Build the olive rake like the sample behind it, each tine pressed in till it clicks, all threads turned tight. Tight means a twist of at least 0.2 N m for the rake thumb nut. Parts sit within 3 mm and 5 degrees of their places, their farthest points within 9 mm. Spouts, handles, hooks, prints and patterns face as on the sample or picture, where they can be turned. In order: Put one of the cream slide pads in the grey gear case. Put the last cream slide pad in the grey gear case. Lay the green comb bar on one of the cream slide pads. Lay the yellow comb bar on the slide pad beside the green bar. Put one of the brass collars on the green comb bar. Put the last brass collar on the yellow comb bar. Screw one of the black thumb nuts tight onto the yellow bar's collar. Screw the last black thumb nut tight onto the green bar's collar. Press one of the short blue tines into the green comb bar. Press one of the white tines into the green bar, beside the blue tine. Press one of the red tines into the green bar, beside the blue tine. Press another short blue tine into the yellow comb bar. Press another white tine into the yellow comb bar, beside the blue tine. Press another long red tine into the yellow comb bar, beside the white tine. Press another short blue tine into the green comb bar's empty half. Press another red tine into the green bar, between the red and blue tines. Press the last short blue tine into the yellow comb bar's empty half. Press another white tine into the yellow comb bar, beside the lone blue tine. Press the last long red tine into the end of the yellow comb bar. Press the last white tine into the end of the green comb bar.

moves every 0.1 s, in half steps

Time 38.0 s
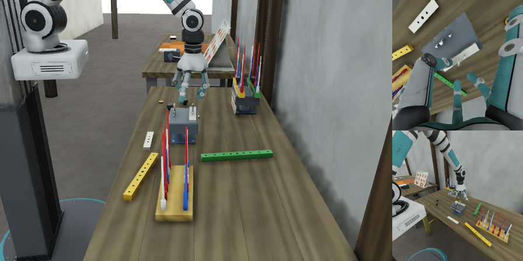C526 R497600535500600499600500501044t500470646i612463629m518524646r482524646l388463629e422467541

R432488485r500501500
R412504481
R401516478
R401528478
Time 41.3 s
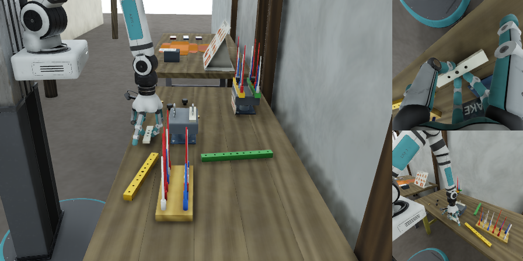C526 R458634526500600500600500501024t500480646i604466636m512516646r489516646l396466636e428472533

R508406503i494502504l506502504
R517404506i494502504l506502504
R531408511i493502504l507502504
R544418516
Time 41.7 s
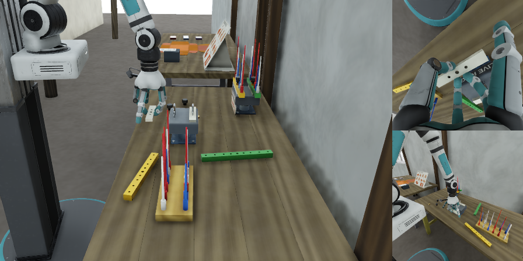C526 R462612528500600500600500501024t500480646i596469642m512516646r489516646l404469642e412461538

R560438522
R573456525t500506497i497501501r502496498l503501501
R571474525
R556490521i497501501l503501501
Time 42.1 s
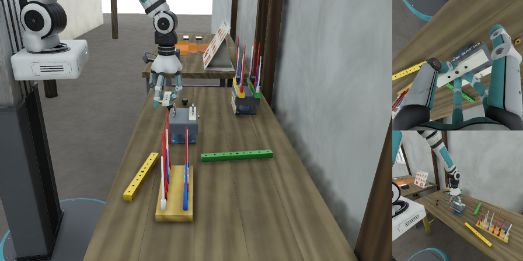C526 R477601533500600499600500501024t500480646i591470644m512516646r489516646l409470644e412461541

R533508513
R513520505
R502516500
hold
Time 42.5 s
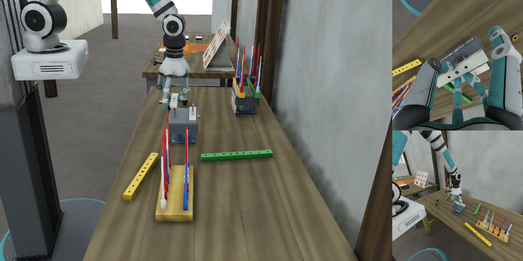C526 R482604535500600500600500501024t500480646i589471645m512516646r489516646l411471645e417463541

hold
hold
R498502498500502500500
R498506498
